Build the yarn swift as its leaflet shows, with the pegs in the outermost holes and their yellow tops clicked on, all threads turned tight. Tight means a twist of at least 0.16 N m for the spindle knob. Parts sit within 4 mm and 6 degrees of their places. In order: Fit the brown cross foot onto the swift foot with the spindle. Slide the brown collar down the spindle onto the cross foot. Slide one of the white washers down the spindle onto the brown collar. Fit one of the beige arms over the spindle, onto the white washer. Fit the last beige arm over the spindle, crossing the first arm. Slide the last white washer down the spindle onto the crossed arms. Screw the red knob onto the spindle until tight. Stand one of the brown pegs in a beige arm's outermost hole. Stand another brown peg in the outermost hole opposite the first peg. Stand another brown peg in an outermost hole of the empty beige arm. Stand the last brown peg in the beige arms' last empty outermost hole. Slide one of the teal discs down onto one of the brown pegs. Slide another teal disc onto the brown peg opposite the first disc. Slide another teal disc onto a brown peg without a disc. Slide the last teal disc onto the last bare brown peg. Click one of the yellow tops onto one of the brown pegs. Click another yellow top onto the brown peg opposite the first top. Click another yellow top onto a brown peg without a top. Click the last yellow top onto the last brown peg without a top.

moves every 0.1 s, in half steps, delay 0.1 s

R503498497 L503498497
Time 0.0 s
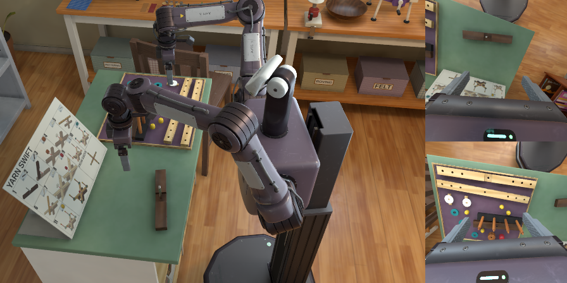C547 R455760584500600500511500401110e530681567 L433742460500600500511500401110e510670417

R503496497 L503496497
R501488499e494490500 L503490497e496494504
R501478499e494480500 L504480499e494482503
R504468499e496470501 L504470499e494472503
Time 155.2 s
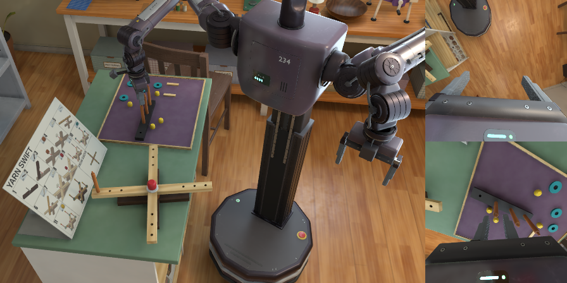C547 R425786571500600500460500592028e470683617 L590705415500600500583500444110e644631469

R501542501
R503542500
R504536501
R503526503e489510494
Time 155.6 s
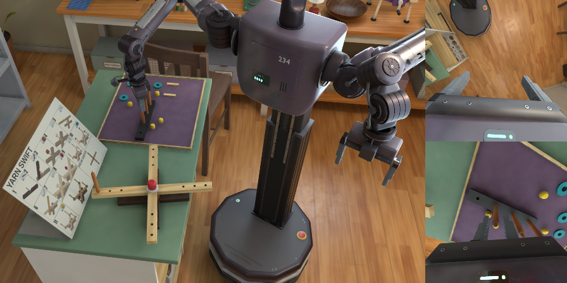C547 R425796571500600500460500592028e466683615 L590705415500600500583500444110e644631469

R501512501
hold
hold
R503496500500500500472
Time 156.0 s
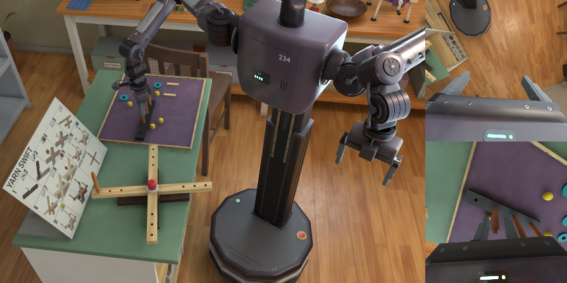C547 R425798571500600500460500592028e466684615 L590705415500600500583500444110e644630469

hold
hold
hold
hold
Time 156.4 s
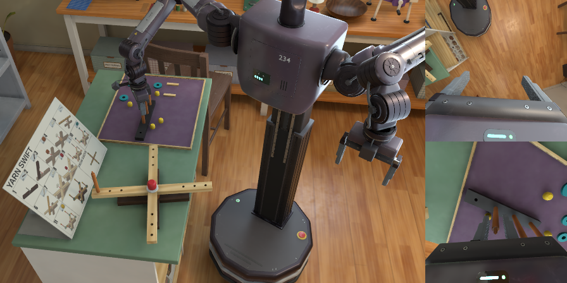C547 R425798571500600500460500592019e466684615 L590705415500600500583500444110e644630469

hold
hold
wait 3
R501478501
R504456496500502500500
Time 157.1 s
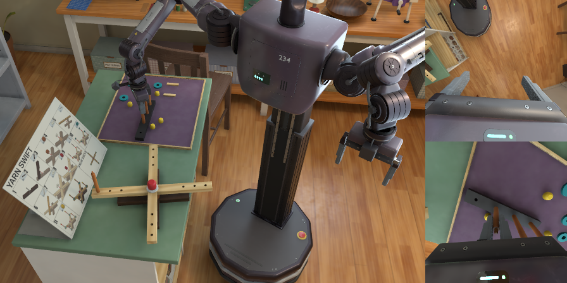C547 R425798571501600500460500592012e466684615 L590705415500600500583500444110e644630469

R525448471500510500500
R546452444501518501500e507506504
R557466427501524501500e491514494
R563482419500528500500e470512482
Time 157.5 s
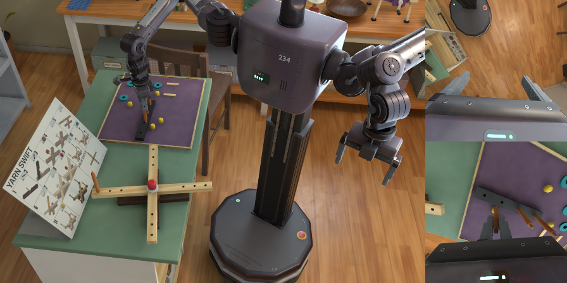C547 R430788565500600500467500594012e469684616 L590705415500600500583500444110e644630469

R565492416499528499500e459512474
R565492416499528499500e447514465
R565492416500528500500
R566492419500528500500
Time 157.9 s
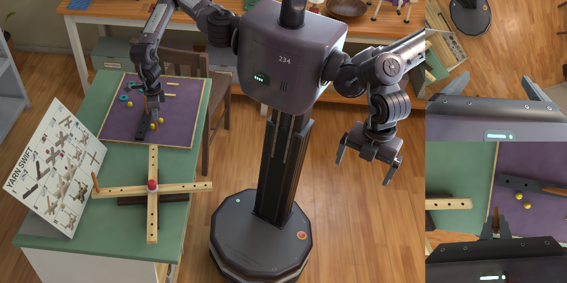C547 R445785543500600500491500600012e456687608 L590705415500600500583500444110e644631469

R567490417500528500500
R567490417499530499500
R565492416499530499500
R565492416500528500500
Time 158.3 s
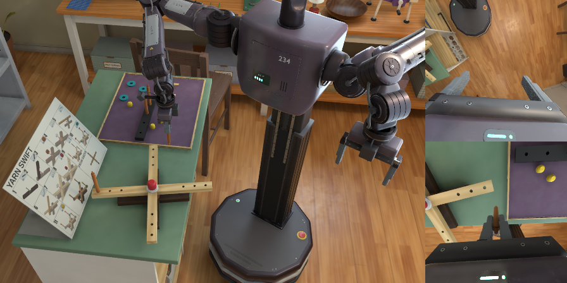C547 R459783524500600500512500599012e439689587 L590705415500600500583500444110e644631469

R566490419500528500500e447506359
R567490417500530500500e460500352
R565490416499530499500e478492350
R567492417499528499500e494478349 Le497498500
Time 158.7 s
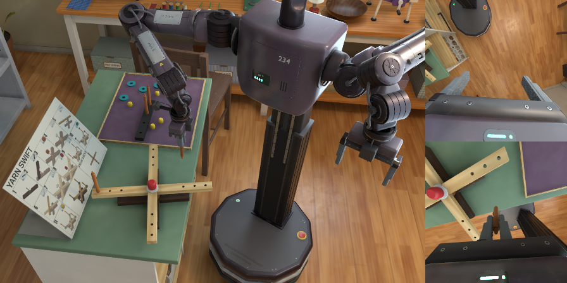C547 R473782505500600500534500594012e430689555 L590705415500600500583500444110e644631470

R563490421500528500500e511472354
R561492423500526500500e523470371
R553494434499522499500e529478399
R542496449499518499500e529490425
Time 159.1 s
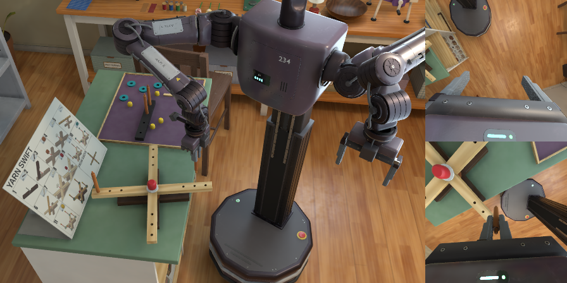C547 R487780487500600500552500586012e434683526 L590706415500600500583500444110e644631470

R531504466500514500500
R518512479500508500500
R508510491499504499500
hold
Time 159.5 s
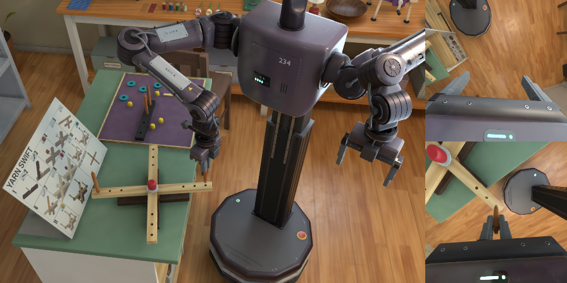C547 R493782479500600501559500581012e437685518 L590705415500600500583500444110e644631470

hold
hold
hold
hold
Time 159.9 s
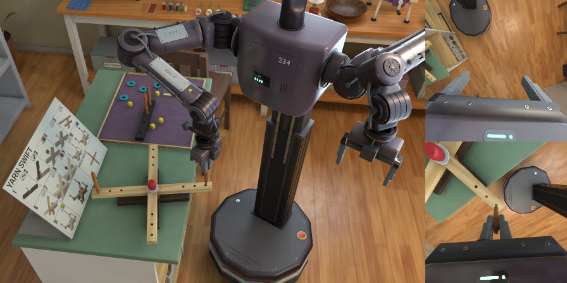C547 R493782479500600500560500580012e437685518 L590706415500600500583500444110e644631470

R499500501
R497500503
hold
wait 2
R499502504
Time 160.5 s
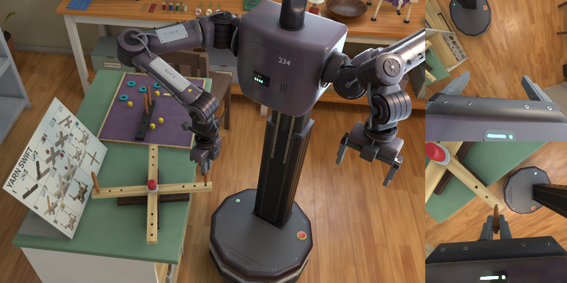C547 R492782479500600500560500580012e437685519 L590706415500600500583500444110e644631470

R499506507
R500512506
R501518504
R500520503
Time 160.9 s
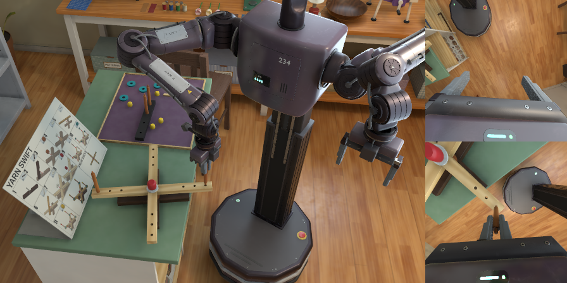C547 R492785480500600500560500580012e437686519 L590706415500600500583500444110e644631470

R500516503
R500514503
R500512503
R500506503
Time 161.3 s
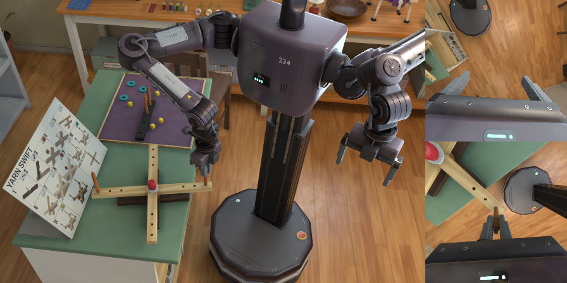C547 R492788480500600500560500580012e437689518 L590706415500600500583500444110e644631470

hold
hold
R500498503500500500513
hold
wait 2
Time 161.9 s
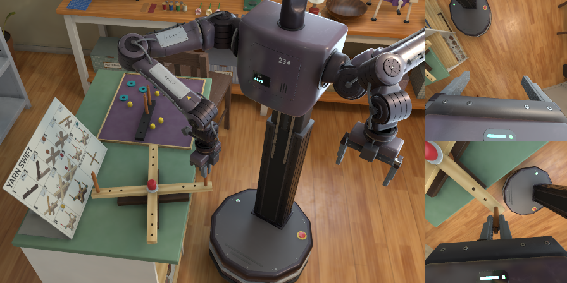C547 R492788480500600500560500580021e437689518 L590706415500600500583500444110e644631470

hold
hold
hold
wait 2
R500476503
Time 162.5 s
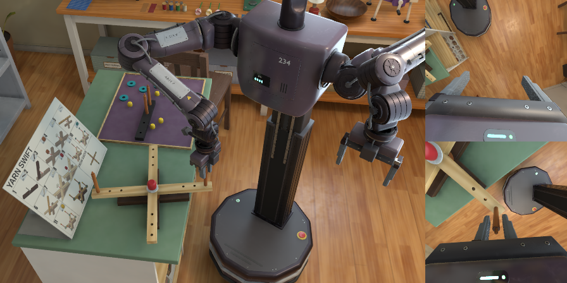C547 R492788480500600500560500580025e437689518 L590706415500600500583500444110e644631470

R500452503499500501500
R500442503e499460504
R494444503e500450508
R465452513e489448540
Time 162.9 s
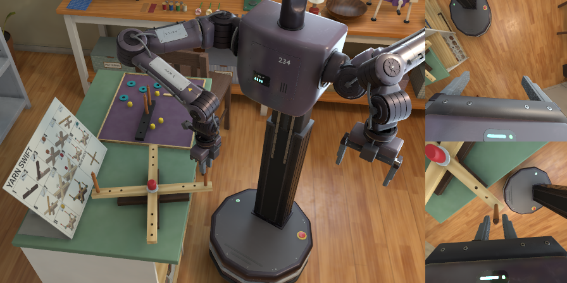C547 R492778480500600499560501580025e437680520 L590705415500600500583500444110e644630470

R431460525e475462577
R410476535
R402498544
R403506548
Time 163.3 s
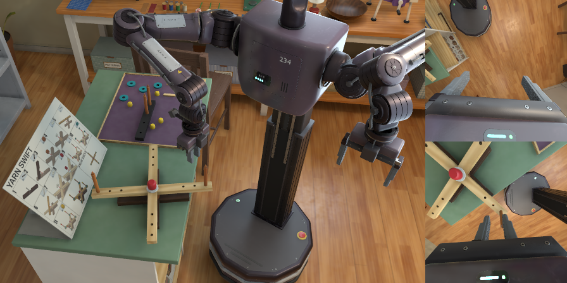C547 R476772486500600500560500580025e431676541 L590706415500600500583501444110e644630470

R406506551
R410506555
R416504560
R420504567
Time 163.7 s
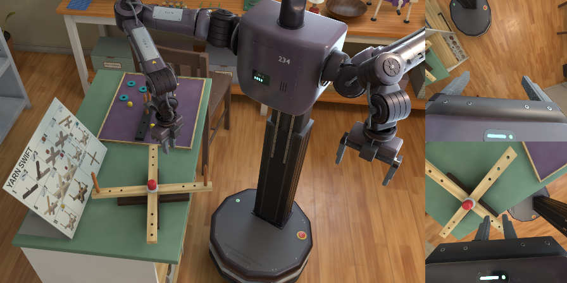C547 R456773497500600499560500580025e431681566 L590705415500600500583500444110e644630470

R423504573
R429504579
R437504584
R446506590
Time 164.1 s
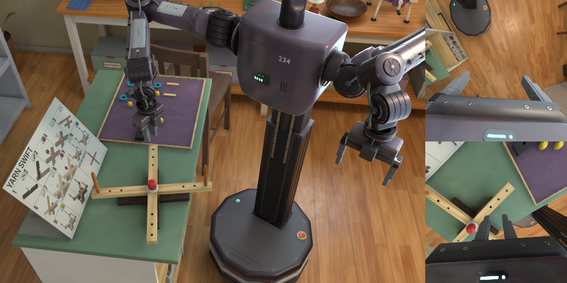C547 R441774512500600499560500580025e437686583 L590705415500600500583500444110e644630470

R453506594
R462504597e556506574
R469504601e557488564
R477504604e559474560
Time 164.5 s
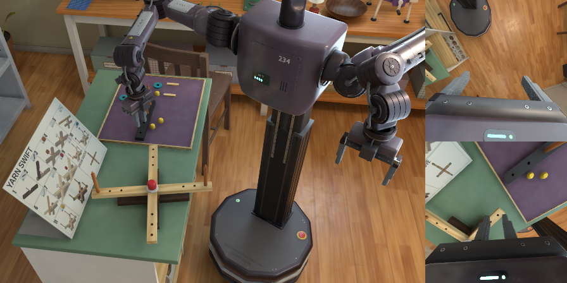C547 R429776536500600499560500580025e453690605 L590705415500600500583500444110e644630469

R483504603e561460552 Le496498499
R490504605e563450545
R497504603e563450539
R501502602
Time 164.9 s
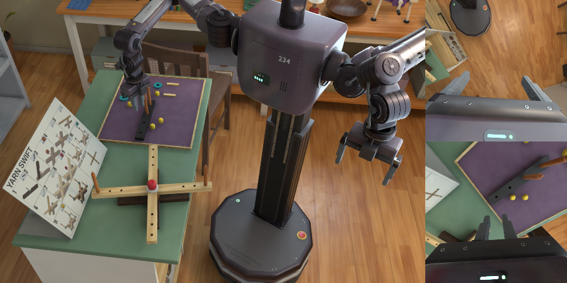C547 R426777559500600500559500580025e468680616 L590705415500600500583500444110e644630469

R507504596
R511506583
R511508569
R508512549
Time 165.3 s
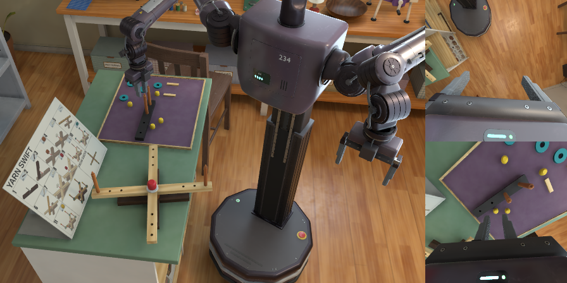C547 R427778579500600500560500580025e480675620 L590705415500600500583500444110e644630469

R506514531e517500505
R504508516e509506503
hold
hold
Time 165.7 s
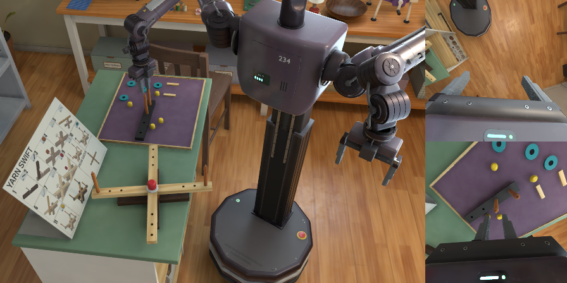C547 R428781585500600500560500580025e482676621 L590705415500600500583500444110e644630469

R503500500
R503498500
R503488500e500490500 L503490503e501492499
R504472501e500472500 L503472503e501476499
R503460503e499460499 L503460500e500462500
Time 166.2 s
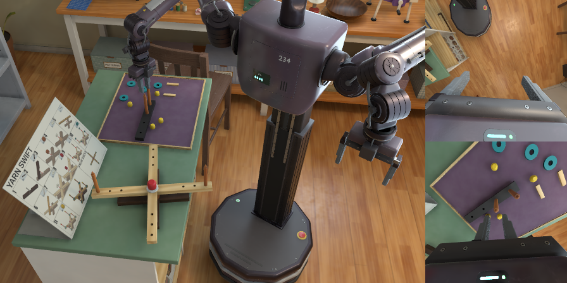C547 R428779585500600500560500580025e482673621 L590704415500600500583500444110e644628469

R501460501e497460500 L504460501e499460499
R503468500e497470500 L504470501e501468499
R503484500e500484500 L503486500
hold
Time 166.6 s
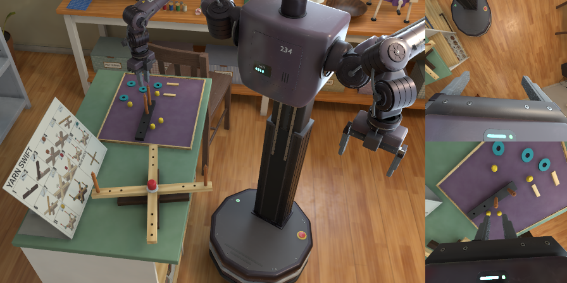C547 R428771585500600500560500580025e482666621 L590696415500600500583500444110e644621469

hold
hold
hold
R497540506500500500503
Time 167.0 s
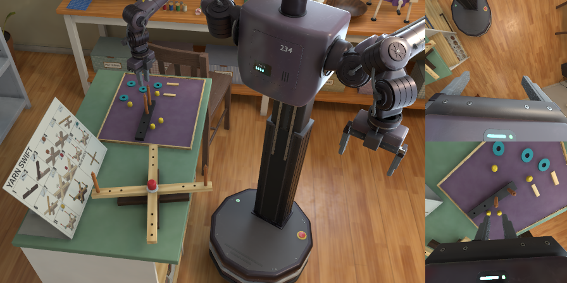C547 R428771585500600500560500580025e482666621 L590696415500600500583500444110e644621469

R493576507
R494556506
hold
hold
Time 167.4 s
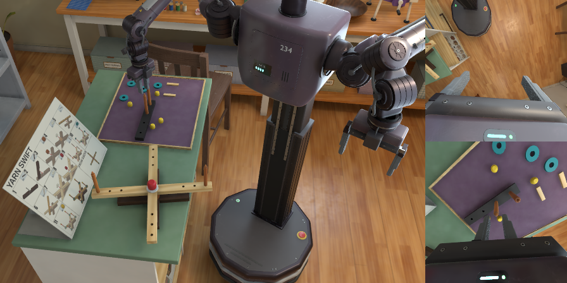C547 R427782586500600500560500580028e476668619 L589696415500600500583500444110e644621469

hold
hold
hold
hold
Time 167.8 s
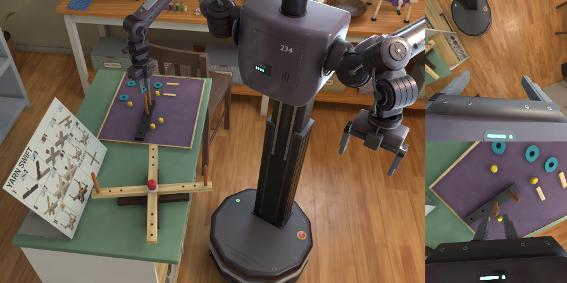C547 R427782586500600500560500580028e476668619 L590696415500600500583500444110e644621469

hold
hold
hold
R504498499
hold
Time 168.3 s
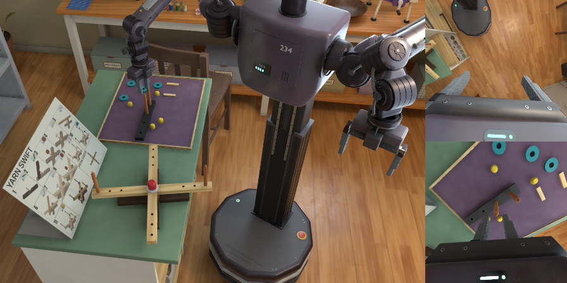C547 R427782586500600500560500580028e476668619 L590696415500600500583500444110e644621469

hold
hold
R503510503
R501522504501500499500e489512497
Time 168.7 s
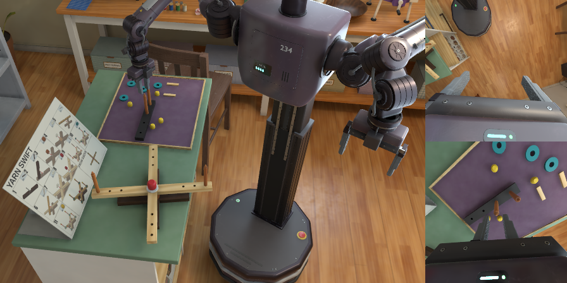C547 R427782585500600500560500580028e476668619 L590696415500600500583500444110e644621469

R500532503e483520495
R501540501
R503544500
R503542500
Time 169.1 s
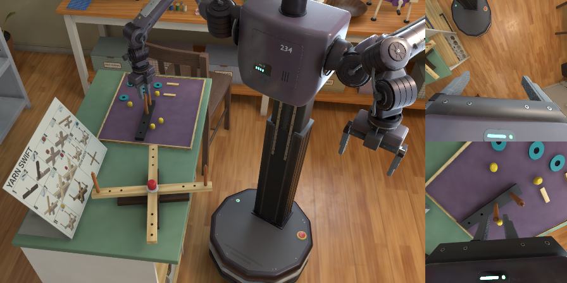C547 R427792586501600500560499580028e471672617 L590696415500600500583500444110e644621469

R501534501
R503524503
R504512501
hold
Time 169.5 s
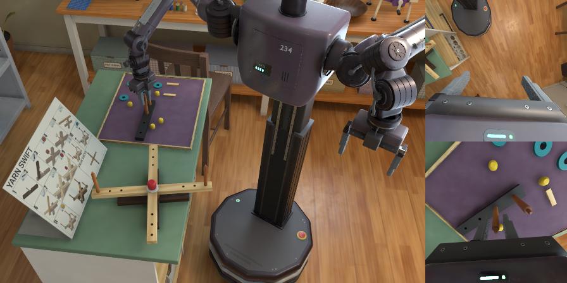C547 R427798586501600500559499580028e468674616 L590696415500600500583500444110e644621469

hold
R503498500501500501472 L504500501
hold
hold
hold
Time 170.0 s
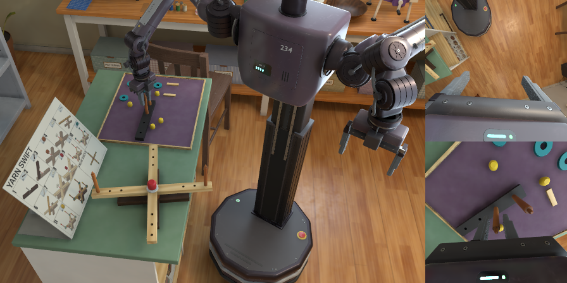C547 R427798586500600501560499580027e468674616 L590696415500600500583500444110e644621469

hold
hold
hold
hold
R501478501
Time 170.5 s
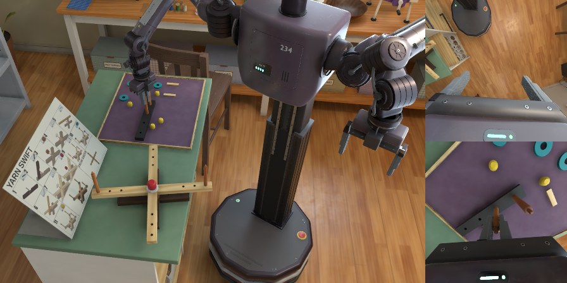C547 R427798586500600501559499580012e468674616 L590696415500600500583500444110e644621469

R501456496499498501500
R497448466499490501500e511494506
R491452432500482500500e487506493
R486466405501474499500
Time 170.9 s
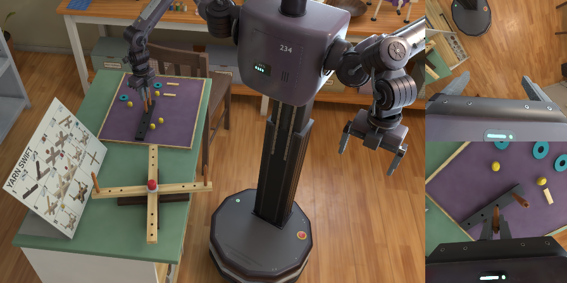C547 R426789581499600500555500583012e469673616 L590696415500600500583500444110e644621469

R486484397501470499500
R487492393500470500500
R490492393497470500500
R496490395497470500500
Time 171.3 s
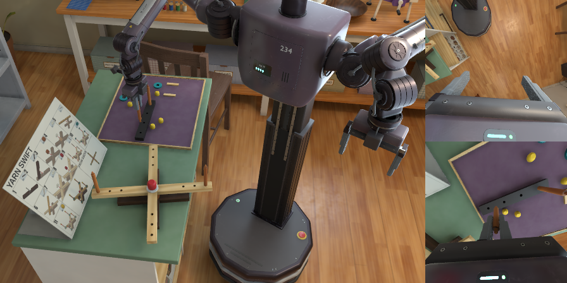C547 R422786557500600501535499594012e455676607 L590696415500600500583500444110e644621469

R499490398500472500500
R502490395500472500500
R503490394500470500500
R506490394500470500500
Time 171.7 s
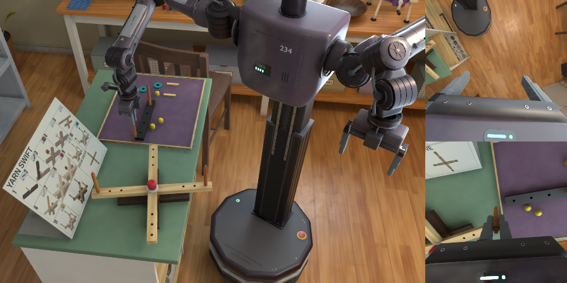C547 R421784537500600500516500599012e445678596 L590696415500600500583500444110e644621470

R509490394499470501500e452512414
R513492395499470501500e459506410
R514490397499470501500
R519490398500472500500
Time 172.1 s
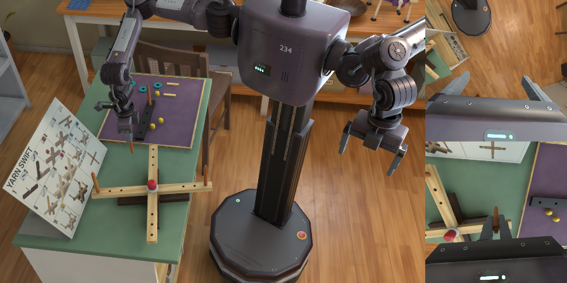C547 R423782510500600500490500599012e433682573 L590696415500600500583500444110e644621469

R520490397500472500500
R523492396500470500500
R527492398499470501500
R531494399499470501500
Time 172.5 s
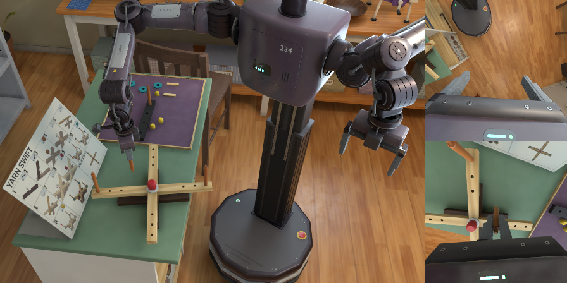C547 R426781490500600501470500596012e430683557 L590696415500600500583500444110e644621470

R534494399499470501500e509500394
R536496401500470500500e517500394
R536496401500470500500e526500394
R540498402499472501500
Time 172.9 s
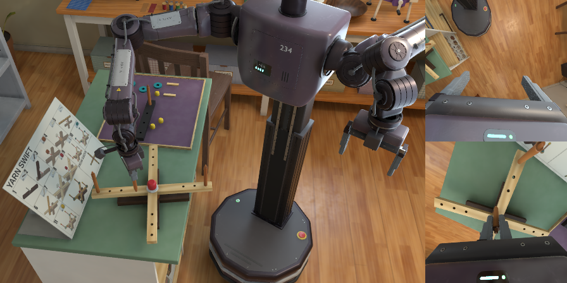C547 R434780464500600501447499585012e433684529 L590696415500600500583500444110e645621470

R543496405499472501500
R544496409499470499500
R543496413497472500500
R537498427499478501500
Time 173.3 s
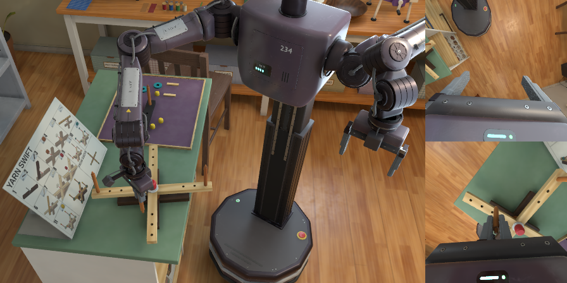C547 R442780442500600500429500570012e443684509 L590696415500600500583500444110e645621470

R533502443500482500500
R525508460500486500500
R515512476499490501500
R506508491
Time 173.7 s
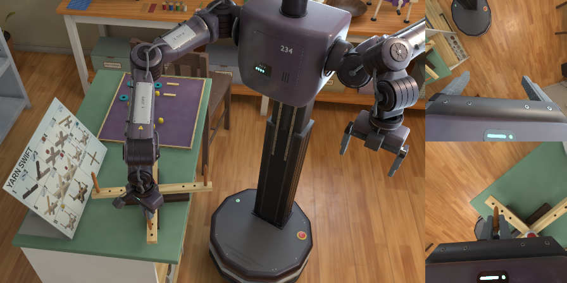C547 R449781430500600501420499561012e451686498 L590696415500600500583500444110e645621470

R501502501
hold
hold
hold
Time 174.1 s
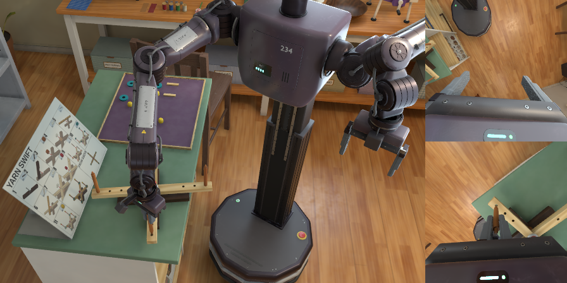C547 R449782429499600500420499560012e452686498 L590696415500600500583500444110e645621470

hold
R499498504
R499498507
hold
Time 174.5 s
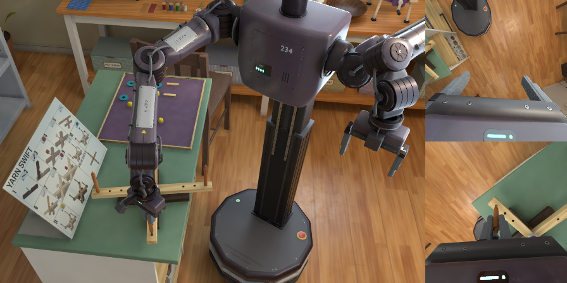C547 R449782429499600500420499560012e451686498 L590696415500600500583501444110e645621470

hold
hold
hold
R499502501
R497506500
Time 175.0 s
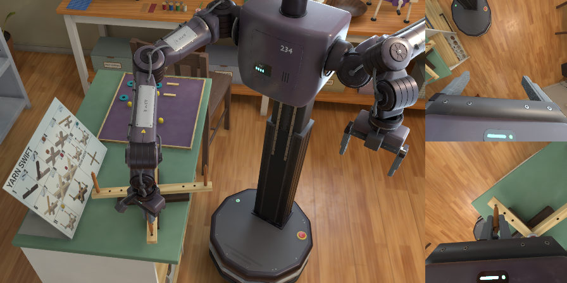C547 R449782429499600500420499560012e452686498 L590696415500600500583500444110e645621470

R499512501
R499518504499500499500
R500518506
R499514504
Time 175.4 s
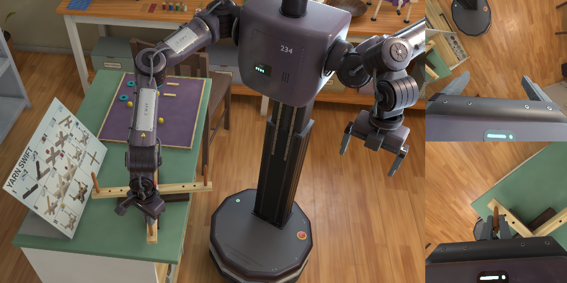C547 R449786429500600500420500560012e452688498 L590696415500600500583501444110e645621470

R500512503
R501512504
hold
hold
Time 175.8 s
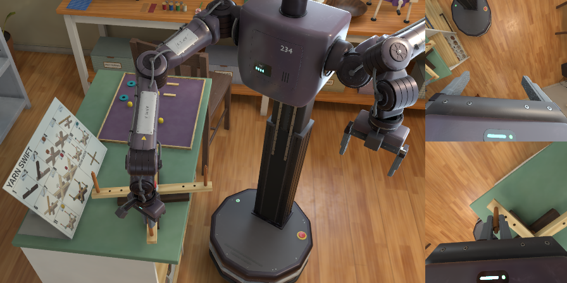C547 R449788429500600500420500560012e453690497 L590696415500600500583500444110e645621470

hold
R500498503500500500513
hold
hold
